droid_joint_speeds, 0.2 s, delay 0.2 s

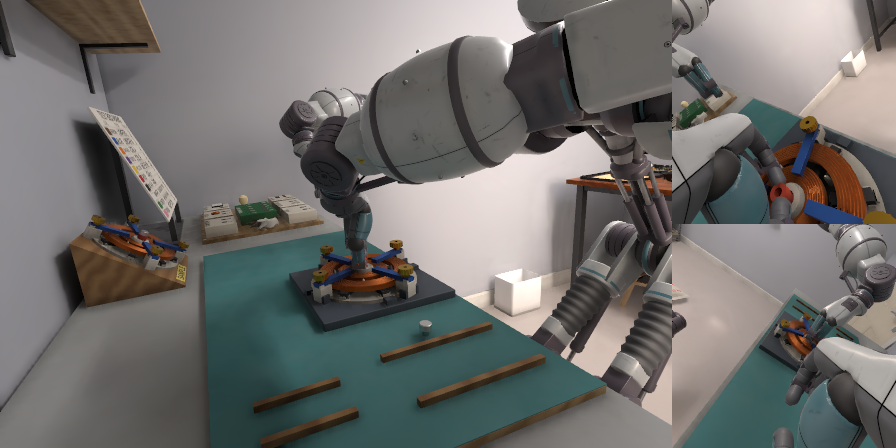R joints 148 69 -118 105 132 -66 -66, 640 -316 123, 0 0 -100, -1 100 0, 17, tips 24 32 133, 25 84 135, 9 54 92. L joints 132 35 -108 96 134 -57 -68, 679 0 60, -2 -4 -100, 37 93 -4, 4, tips 23 -40 132, 27 -73 135, 9 -55 79. Torso joints 362. Base. Camera 923 626 313, -30 -92 -25, -94 33 -9

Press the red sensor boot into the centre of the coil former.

[-0.02, 0.00, -0.01, -0.01, 0.00, 0.01, -0.01, 0.86, 0.000, 0.000, 0.000, 0.000, 0.000, 0.000, 0.000, 0.000, 0.000, -0.03, -0.01, -0.02, -0.01, -0.01, 0.02, -0.02, 1.00, 0.000, 0.000, 0.000, 0.000, 0.000, 0.000, 0.000, 0.000, 0.000, 0.005, 0.000, 0.000, 0.00]
